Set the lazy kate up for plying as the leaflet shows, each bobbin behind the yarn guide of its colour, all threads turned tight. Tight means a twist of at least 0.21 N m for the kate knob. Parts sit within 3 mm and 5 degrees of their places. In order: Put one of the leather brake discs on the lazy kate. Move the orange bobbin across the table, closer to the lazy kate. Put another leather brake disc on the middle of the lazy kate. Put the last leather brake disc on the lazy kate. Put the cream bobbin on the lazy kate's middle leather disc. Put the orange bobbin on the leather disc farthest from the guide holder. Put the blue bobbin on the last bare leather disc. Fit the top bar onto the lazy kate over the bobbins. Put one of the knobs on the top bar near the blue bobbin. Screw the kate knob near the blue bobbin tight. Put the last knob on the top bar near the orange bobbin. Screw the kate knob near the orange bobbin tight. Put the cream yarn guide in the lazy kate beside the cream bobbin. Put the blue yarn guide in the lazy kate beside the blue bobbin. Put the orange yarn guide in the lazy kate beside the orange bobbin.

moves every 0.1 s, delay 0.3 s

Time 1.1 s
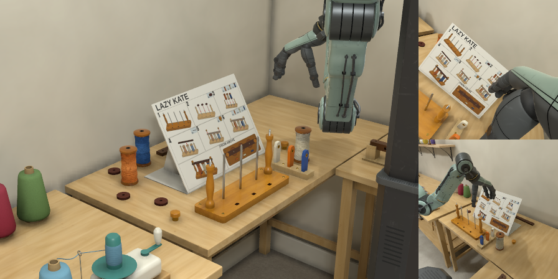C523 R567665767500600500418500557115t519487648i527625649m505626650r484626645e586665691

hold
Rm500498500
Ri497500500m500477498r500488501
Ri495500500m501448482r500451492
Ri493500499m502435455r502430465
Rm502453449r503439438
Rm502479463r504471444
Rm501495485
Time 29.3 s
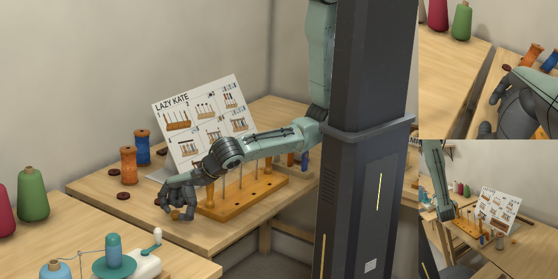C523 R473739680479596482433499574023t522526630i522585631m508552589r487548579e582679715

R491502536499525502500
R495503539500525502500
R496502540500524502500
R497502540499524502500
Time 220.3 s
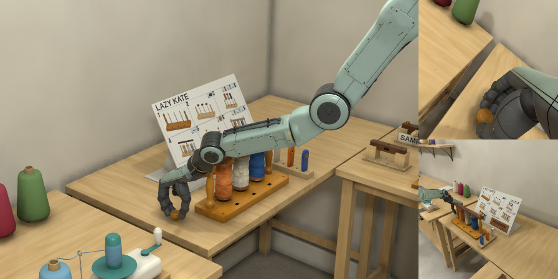C523 R474742693500600499422500563024t519532649i531574650m508576650r487548580e575646655

R500487500501496500500t501511497i499495498m500495498r500500496
R500480500500492500500t501512497i499494498m499493498r500500497
R500475500499486500500i499494498r500500497
R500473500500482500500t501515496i499492498m499492497r500501497
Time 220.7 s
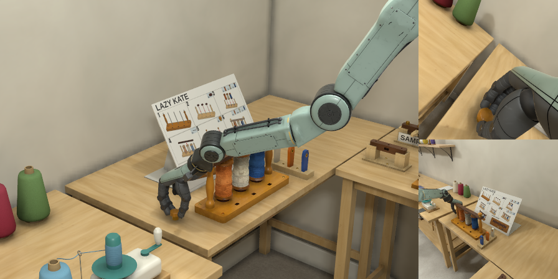C523 R474740693500600500421500561022t520535649i531576650m508576650r487548576e575647655

R500472500500479500500t501517496m500491497r500501497
R500471501500478500500t501519494i499491497m500491496r500501497
R500469501500477500500t501518495r500501497
R500467500499476500500r500501497
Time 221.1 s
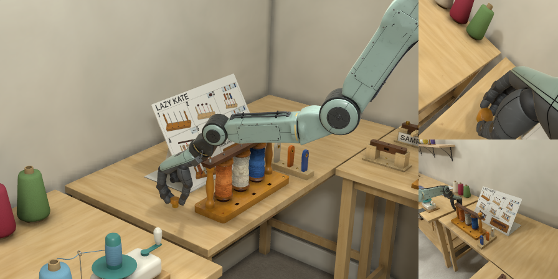C523 R474729693500600500409500542021t520535648i531575650m507575650r487549572e581649655

R499465500499475500500r500501498
R499465501499475499500
R500466501499475499500i498491498r500502499
R500466501499475500500
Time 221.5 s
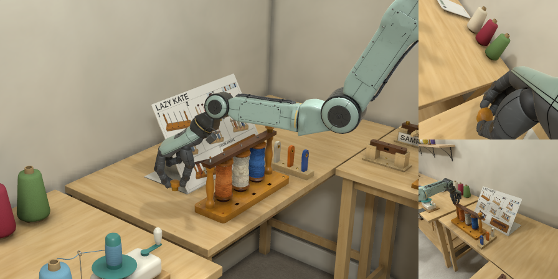C523 R474715693499600501400499508020t520536648i531575649m508575650r487550569e583650658

R501468500499475499500
R502470501500475499500
R504474502500475499500
R506477504499475499500
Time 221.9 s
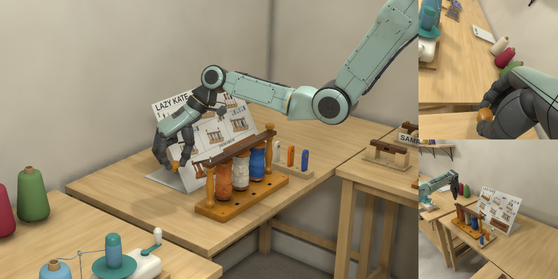C523 R474700693499600500405499470020t520535648i531575650m508575650r487552567e579646664

R508481505499475499500
R510486505499475499500
R513491506500475499500
R515494507500475499500
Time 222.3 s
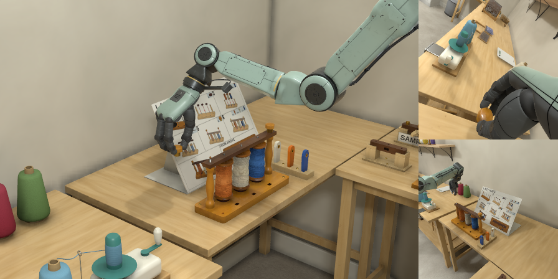C523 R477689694499600501423499436020t520535648i531575650m508574650r487552567e571640671

R518498507500475498500
R520502508500475498500
R522507509500475499500
R525510510500475499500
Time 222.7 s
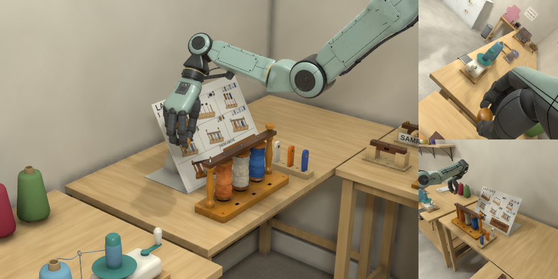C523 R483685696499600500453500412020t520535648i531575650m508575650r487552567e566633678

R526513511500476499500
R525515511500477499500
R518517508500483499500
R510518504500491499500
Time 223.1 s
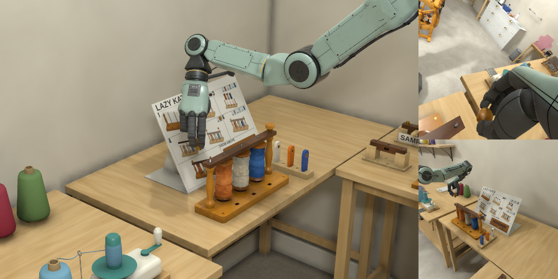C523 R493689700499600500490500401020t520535648i531575650m508574650r487552567e562629682

R505512501
R501504500501499499500t500518495
R500500500
hold
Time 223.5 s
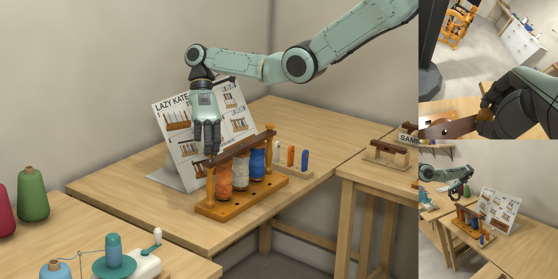C523 R499696703499600499511499401020t520535648i531575650m508574650r487552567e561626684

hold
R500502500
R500505500
R500506500
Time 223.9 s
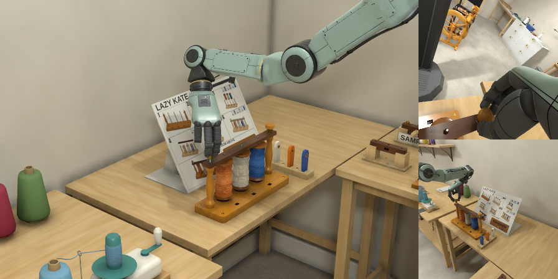C523 R500696703500600500511500401020t519535648i531575650m508575650r487552567e560626684

R500505500
hold
hold
hold
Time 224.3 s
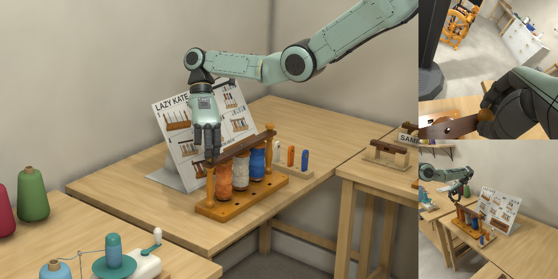C523 R499698703500600500511500401020t519535648i531575650m508575650r487552567e560625685

R500500500500516500500
R500500500500533500500
R501500500500539501500
R501500501500541501500
